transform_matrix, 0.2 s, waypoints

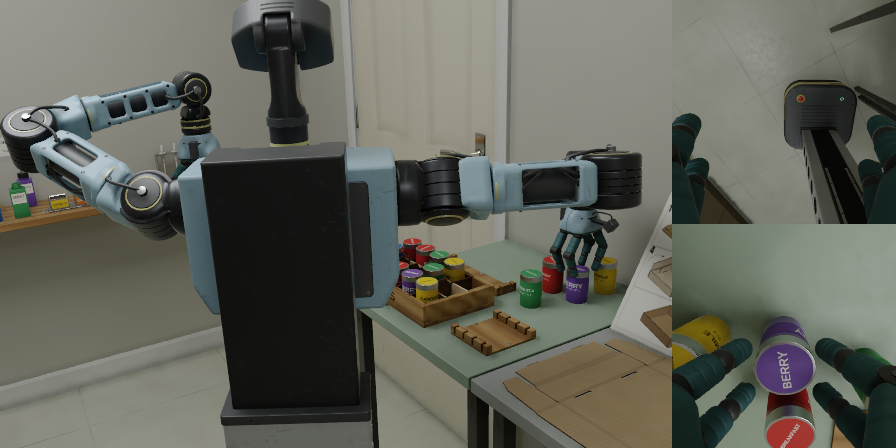R 392 -560 81, 0 1 -100, -50 87 1, 43, tips 19 -29 131, 19 30 131, -19 30 131, -19 -30 131. L 346 222 293, 0 0 -100, 0 -100 0, 112, tips 19 66 131, 19 -66 131, -19 -66 131, -19 66 131. Base. Camera -956 -129 649, 95 6 -31, 4 -100 -7
right matrix: -0.867 -0.498 -0.004 0.392 -0.498 0.867 0.010 -0.560 -0.001 0.011 -1.000 0.081; gripper: 0.043; thumb: 0.019 -0.029 0.131; index: 0.019 0.030 0.131; middle: -0.019 0.030 0.131; ring: -0.019 -0.030 0.131
left matrix: 1.000 0.000 -0.002 0.346 0.000 -1.000 0.001 0.222 -0.002 -0.001 -1.000 0.293; gripper: 0.112; thumb: 0.019 0.066 0.131; index: 0.019 -0.066 0.131; middle: -0.019 -0.066 0.131; ring: -0.019 0.066 0.131
base: 0.000 0.000 0.000

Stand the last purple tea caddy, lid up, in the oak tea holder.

right matrix: -0.867 -0.498 -0.004 0.392 -0.498 0.867 0.008 -0.560 -0.001 0.009 -1.000 0.067; gripper: 0.034; thumb: 0.019 -0.025 0.131; index: 0.019 0.025 0.131; middle: -0.019 0.025 0.131; ring: -0.019 -0.025 0.131
left matrix: 1.000 0.000 -0.003 0.346 0.000 -1.000 0.000 0.221 -0.003 0.000 -1.000 0.293
